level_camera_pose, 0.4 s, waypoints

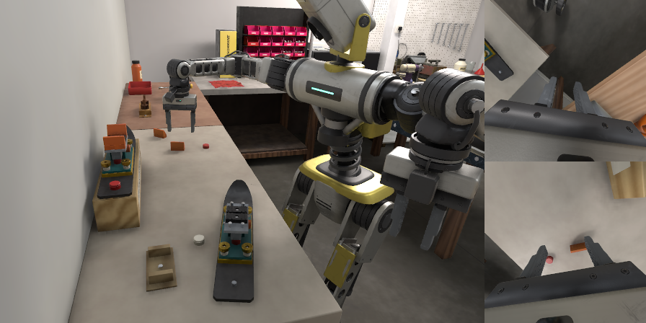R -207 400 1122, 0 100 0, -100 0 -1, 72. L 265 299 402, 0 100 1, 75 0 -66, 34. Base. Camera 514, 1 42 91, 100 -3 0
R448600531500600500400500499072 L566575350500600501575500434034 B500500500

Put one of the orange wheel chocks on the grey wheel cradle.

R441615548500600500400500498072
